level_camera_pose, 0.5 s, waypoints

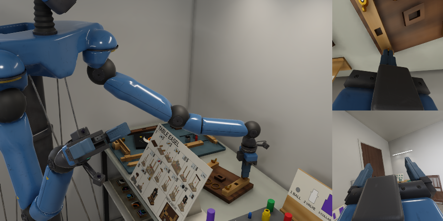R -118 363 681, 62 -59 -51, -64 0 -77, 94. L 384 870 1321, 0 100 0, -18 0 98, 3. Base. Camera 943, 1 40 92, 100 -3 0
R470591420562441449436500423094 L596718580500600500482500598003 B500500500

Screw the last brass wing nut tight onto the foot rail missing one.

L596718580500600500482500598040
